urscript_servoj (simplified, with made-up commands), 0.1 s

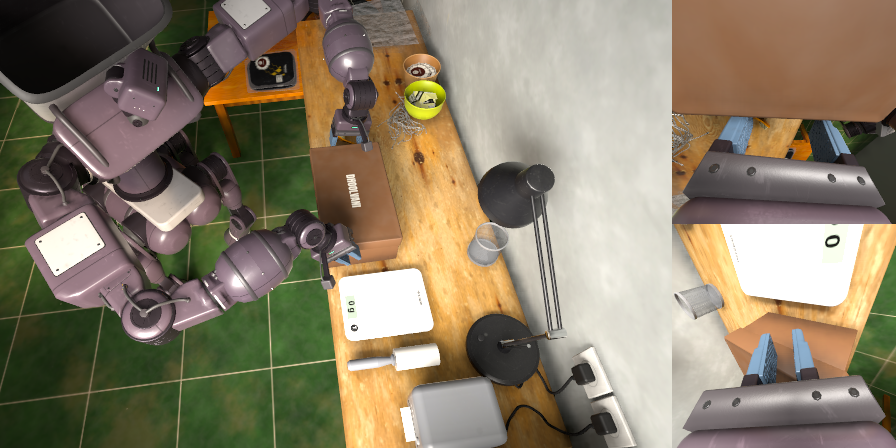R joints 122 40 -70 90 -121 64 -58, 819 109 115, 41 39 -82, -53 -63 -57, 22. L joints -19 107 56 118 107 -77 -7, 591 392 120, -17 -13 -98, -66 -72 21, 70. Torso joints 21. Camera 1105 -272 1047, -34 39 -86, 79 61 -3
right: servoj([2.1236, 0.6941, -1.2223, 1.5741, -2.1144, 1.1117, -1.0177])
right: rq_move(194)
left: servoj([-0.3399, 1.8645, 0.9701, 2.0620, 1.8600, -1.3411, -0.1223])
left: rq_move(66)
set_torso([0.021])

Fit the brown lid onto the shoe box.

right: servoj([2.1181, 0.6909, -1.2249, 1.5609, -2.1190, 1.1006, -1.0253])
left: servoj([-0.3457, 1.8848, 0.9577, 2.0480, 1.8618, -1.3179, -0.1219])
